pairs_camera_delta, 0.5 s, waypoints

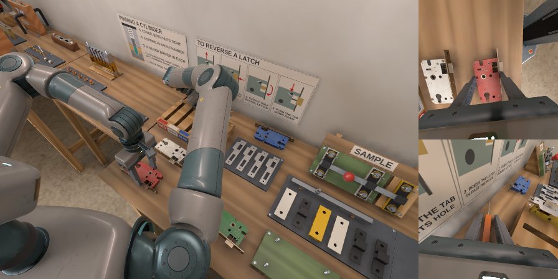R 54 -143 983, 79 44 42, -10 78 -62, 34. L -232 127 771, -2 66 75, -52 63 -57, 69. Base. Camera 1537, -1 -63 -78

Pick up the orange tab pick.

R: position x=+0 y=+0 z=-1 grip=-34 | L: position x=+0 y=-1 z=-1 rotation rx=+0.1 ry=+0.0 rz=+0.1 grip=-10 | base forward=+0 left=+0 turn_left=+0.0
